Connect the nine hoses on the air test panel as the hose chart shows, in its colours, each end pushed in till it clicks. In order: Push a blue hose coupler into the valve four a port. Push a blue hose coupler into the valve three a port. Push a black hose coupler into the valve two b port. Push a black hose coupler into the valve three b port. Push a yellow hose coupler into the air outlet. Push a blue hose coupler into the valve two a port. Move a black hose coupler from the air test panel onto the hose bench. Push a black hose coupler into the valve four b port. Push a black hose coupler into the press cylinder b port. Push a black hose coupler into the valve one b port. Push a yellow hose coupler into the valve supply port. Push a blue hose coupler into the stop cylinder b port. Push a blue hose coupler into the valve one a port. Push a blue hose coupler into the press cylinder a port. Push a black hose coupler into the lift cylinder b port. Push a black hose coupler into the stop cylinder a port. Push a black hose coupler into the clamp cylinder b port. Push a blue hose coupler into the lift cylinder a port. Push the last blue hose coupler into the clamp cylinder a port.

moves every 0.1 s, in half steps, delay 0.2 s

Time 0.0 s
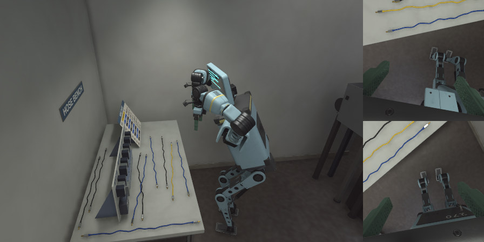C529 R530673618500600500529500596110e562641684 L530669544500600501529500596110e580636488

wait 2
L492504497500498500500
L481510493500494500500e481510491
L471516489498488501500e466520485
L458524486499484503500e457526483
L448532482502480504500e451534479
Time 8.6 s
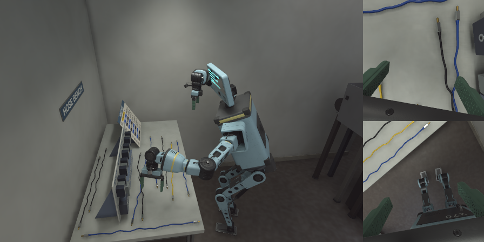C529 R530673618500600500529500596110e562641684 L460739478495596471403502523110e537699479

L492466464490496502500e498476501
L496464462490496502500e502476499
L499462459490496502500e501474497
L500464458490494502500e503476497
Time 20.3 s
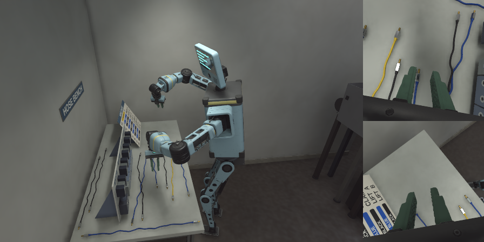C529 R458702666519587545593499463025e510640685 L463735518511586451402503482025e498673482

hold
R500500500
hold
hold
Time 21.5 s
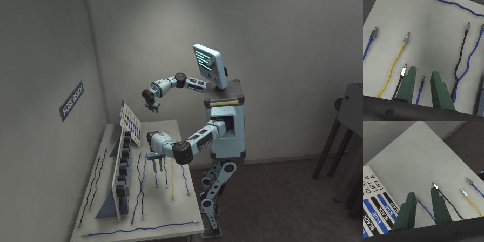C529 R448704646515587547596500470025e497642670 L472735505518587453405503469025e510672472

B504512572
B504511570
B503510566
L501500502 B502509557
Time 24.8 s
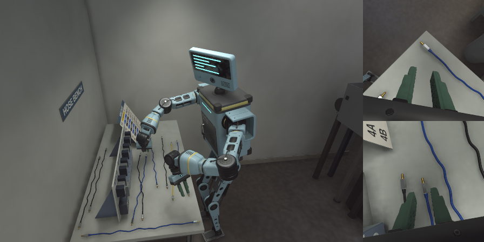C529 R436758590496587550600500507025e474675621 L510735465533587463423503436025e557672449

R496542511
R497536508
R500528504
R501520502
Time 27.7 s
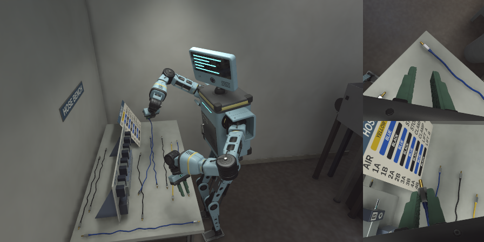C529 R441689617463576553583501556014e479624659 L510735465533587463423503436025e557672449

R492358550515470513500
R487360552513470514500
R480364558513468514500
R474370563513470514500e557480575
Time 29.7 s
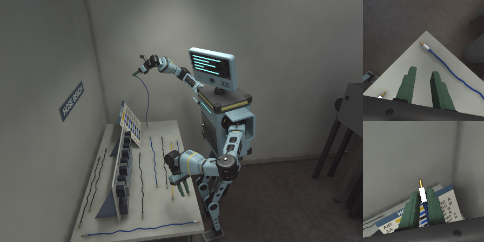C529 R406641684419557510512500599014e508644716 L510735465533587463423503436025e557672449

R531596415499488487500
R537596404499486487500
R539594394499486487500
R542588386500486487500
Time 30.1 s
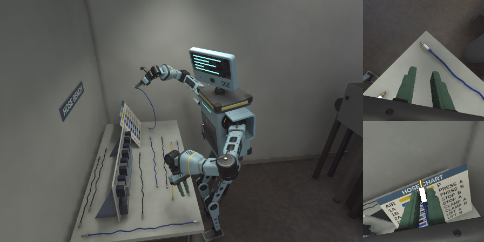C529 R412663666423564502503500600014e508648717 L510735465533587463423503436025e557672449

R543584383500488487500e461482467
R544582381501488488500
R543578379501488488500
R544578381500488487500
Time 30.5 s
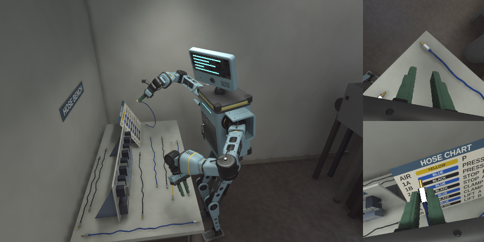C529 R421681641429570496493499600014e499645710 L510735465533587463423503436025e557672449

R541578380501490488500
R540580382501492488500e434494409
R539584383501492488500e436502400
R533584386501492488500e441516395
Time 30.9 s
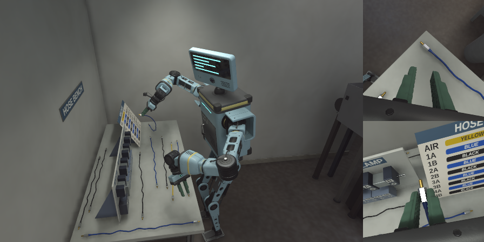C529 R431699615436577492486499599014e485644693 L510735465533587463423503436025e557672449

R530594389501494488500e444532389
R525598396499498489500e453540389
R517606402501500488500
R506608412502502490500
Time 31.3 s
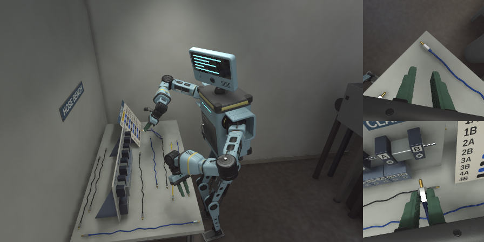C529 R437719591443582490483500598014e473649669 L510735465533587463423503436025e557672449

R491608423501502493500
R478606433501504493500
R464590446499504494500
R457572454
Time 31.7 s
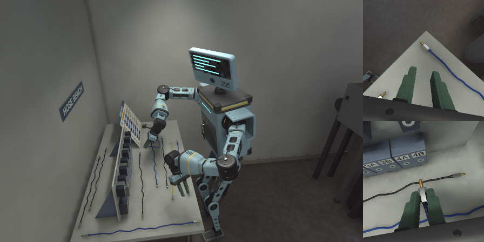C529 R436742573449586493485499599014e469664648 L510735465533587463423503436025e557672449

R458548466499502498500
R463530477
R473514488
R482506495
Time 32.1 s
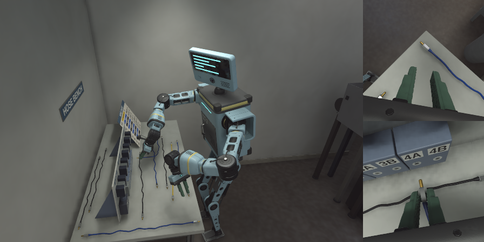C529 R428755565451587493486500599014e470673637 L510735465533587463423502436025e557672449

R490500498
hold
hold
hold
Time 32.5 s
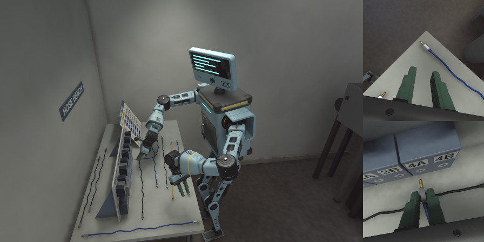C529 R426755564451587493486500599014e470674635 L510735465533587463423503436025e557672449

hold
hold
R499500503
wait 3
R494502501
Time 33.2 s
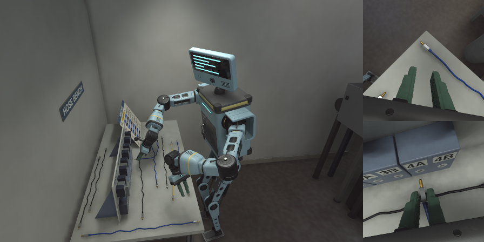C529 R425755565451587493486500599014e470674636 L510735465533587463423503436025e557672449

R487504501499500503500
R482508499499498503500
R480508500
R479504498501500502500
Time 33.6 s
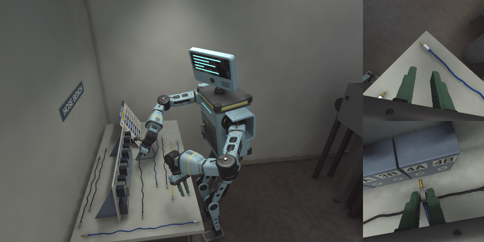C529 R423756565450586493486500599014e470675635 L510735465533587463423503436025e557672449

R481500498
R479500498499500503500
R476498500
R474498501500502504500
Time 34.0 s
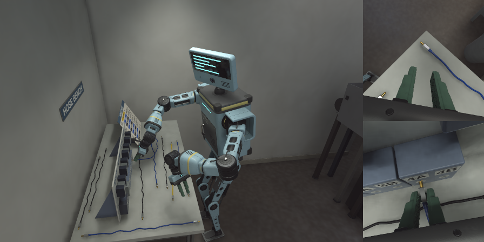C529 R420757564449586493485500599014e471676634 L510735465533587463423502436025e557672449

R472496502501502506500
R469496503500502509500
R466496502
hold
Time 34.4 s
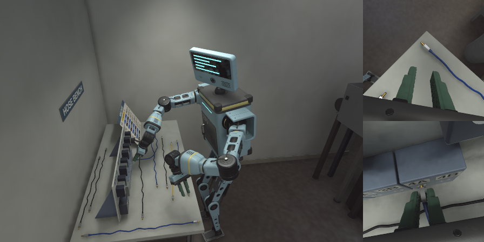C529 R418757564449585493485500599014e471676633 L510735465533587463423502436025e557672449

R476496505
R488498503499500503500
R501500502500500500500
R503500501
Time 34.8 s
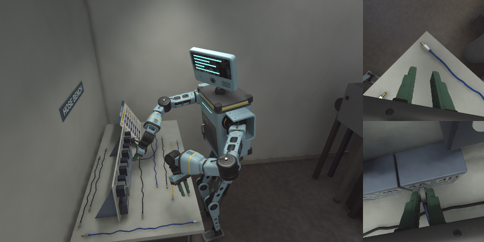C529 R418757564449586492485500599014e471676633 L510735465533587463423502436025e557672449

hold
hold
R503500501502500499511 L500508500
R504496500501500497540 L499516498
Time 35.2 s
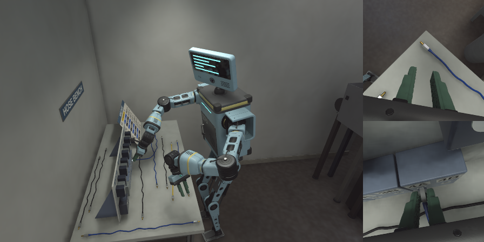C529 R418757564449585492485500599014e471676633 L510735465533587463423503436025e557672449

R509486500500500500540 L497526497498502501500
R515474504500500500540 L497532497497502503500
R526456512499498498540 L497528499
R536434521500494496540 L499520498499500503500
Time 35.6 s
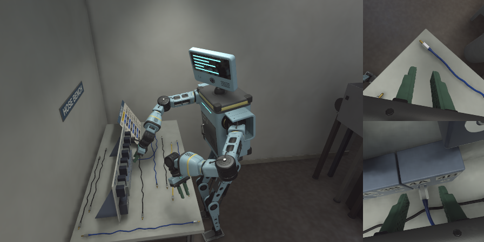C529 R420754565449586493485499599065e470674635 L509740465532587462422501437025e557674449

R543420540501490493531 L497510499
R547416553502486490500
R545414569504482489500
R542418577505482487500
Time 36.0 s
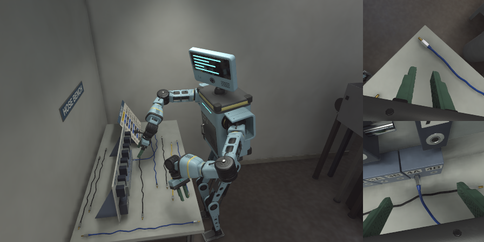C529 R430736574455588489477500597110e469662649 L509743464531587462422500437025e556675449

R538420582505482487500e520442596
R537420584506482489500e527446598
R538422586504484489500e534454599
R538426588506484489500
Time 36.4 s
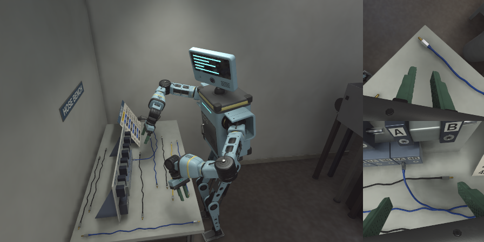C529 R437720589462592487465499594110e473650670 L509743464531587462422500437025e557675449

R537420589506484489500 L500498500
R535420590504484489500
R535424590504486489500
R535426590507484490500
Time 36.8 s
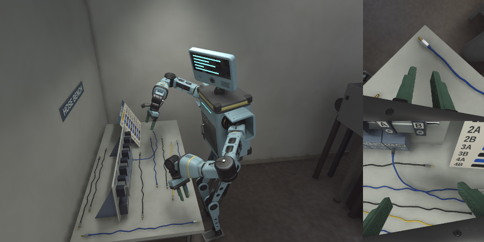C529 R446702611472595485454500589110e483644690 L509743464531587462422500437025e557675449

R536424592507482490500
R536424592507484490500e559490561
R534426592508484488500
R532424593508482488500
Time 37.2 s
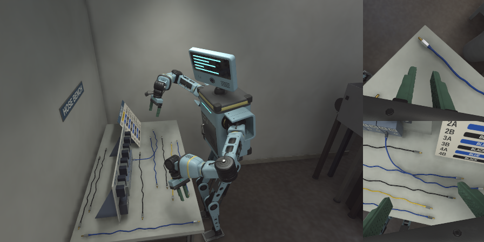C529 R453685630480597487443499582110e495642705 L509743464531587462422500437025e557675449

R532428589507482490500
R529434581507486492500
R522448562506490495500
R515466542505494496500
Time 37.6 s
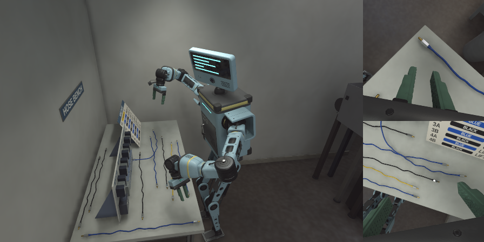C529 R459672646487598489435500576110e505643714 L509743464531587462422500437025e557675449

R507482521
hold
hold
hold
